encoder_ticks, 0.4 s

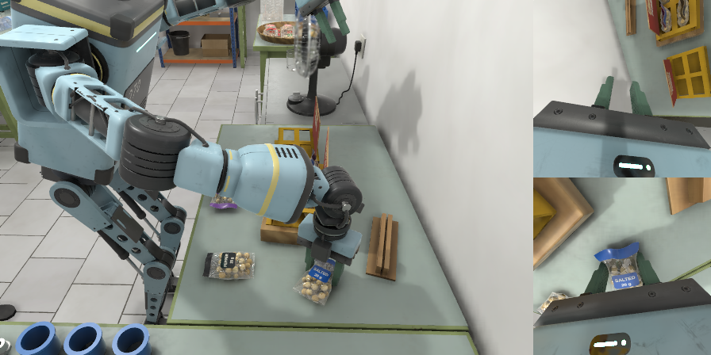R joints 107 47 -108 59 96 -73 -48, 580 -463 13, -3 -6 -100, 86 -51 0, 47. L joints 125 5 -74 63 85 -76 -69, 625 -66 384, 43 -42 -80, -63 49 -60, 30. Torso joints 451. Base. Camera 474 -924 605, -2 80 -60, 100 2 -1
3266,2583,823,2715,3137,1213,1504,47,3475,2108,1208,2763,3014,1180,1264,30,451,0,0,2048

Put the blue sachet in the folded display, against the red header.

3293,2590,803,2734,3147,1205,1501,47,3474,2109,1207,2766,3014,1181,1266,30,452,0,0,2048
